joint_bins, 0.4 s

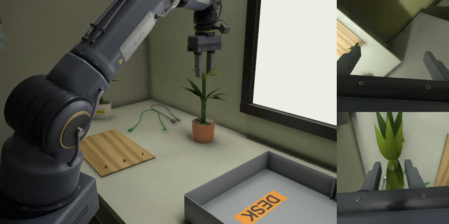R joints 14 43 2 47 -21 86 -65, 589 -403 917, 0 0 -100, -80 60 0, 40. L joints -16 -1 3 101 -19 88 21, 345 206 1030, 0 0 -100, 0 100 0, 110. Torso joints 398. Base. Camera -330 -507 1110, 91 23 -34, 23 -97 -2

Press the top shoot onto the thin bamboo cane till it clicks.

123 100 134 159 138 120 138 93 128 128 128 128 128 128 128 255 128 128 128 128
